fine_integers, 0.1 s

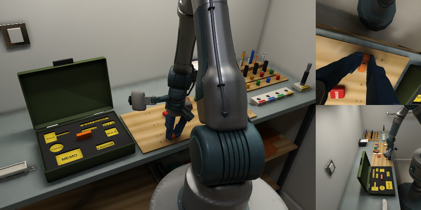R 408 -90 883, 0 10 -99, 2 99 10, 15. Base. Camera -265 309 1572, 73 -37 -57, -44 -90 2
40777,-8957,88295,-337,-31335,-1597,1520,0,0,0

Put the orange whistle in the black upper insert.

40819,-8913,90772,216,-31391,-1581,1258,3,-8,0
